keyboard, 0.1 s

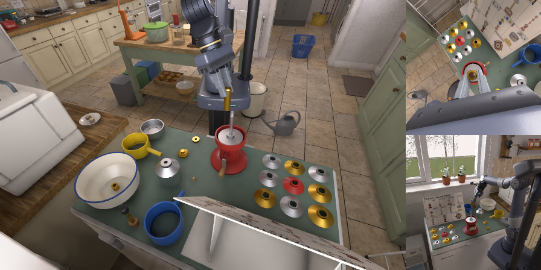R 55 294 491, 32 90 -29, -67 0 -74, 20. Base. Camera 645, -3 69 72, 100 5 0

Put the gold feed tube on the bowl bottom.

> d4 f4 w4 x20
